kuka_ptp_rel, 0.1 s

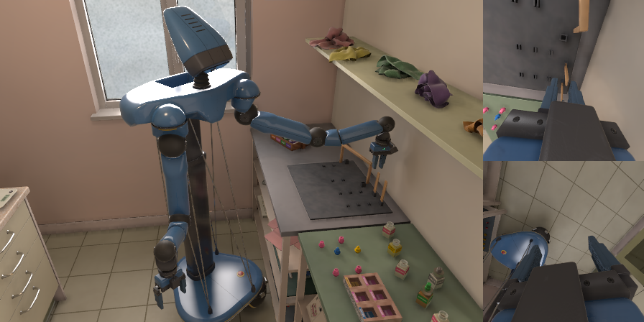R joints 45 1 116 0 -113 -45, 336 -470 832, 5 -5 -100, 0 -100 5, 94. L joints 38 66 45 0 -111 101, 596 618 1043, 0 -1 -100, 65 76 -1, 24. Torso joints 641. Base. Camera 1174 -914 1947, -61 61 -50, 71 70 -2

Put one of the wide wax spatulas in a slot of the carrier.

R: PTP_REL {A1 -0.02, A2 -0.03, A3 0.07, A4 -0.01, A5 -0.02, A6 0.02}
L: PTP_REL {A1 -0.17, A2 0.44, A3 -1.31, A4 0.02, A5 0.86, A6 0.18}
